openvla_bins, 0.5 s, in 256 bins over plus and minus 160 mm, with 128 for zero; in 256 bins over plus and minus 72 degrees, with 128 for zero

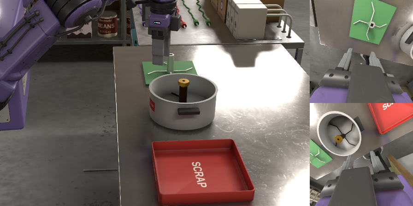R 17 -126 1282, -2 88 47, -26 45 -85, 54. L -24 -282 1643, -3 88 48, 17 47 -86, 54. Base. Camera 1616, 2 -88 -48

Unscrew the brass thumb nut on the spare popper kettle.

138 127 141 126 217 176 146 178 167 138 128 128 128 146 128 128 128
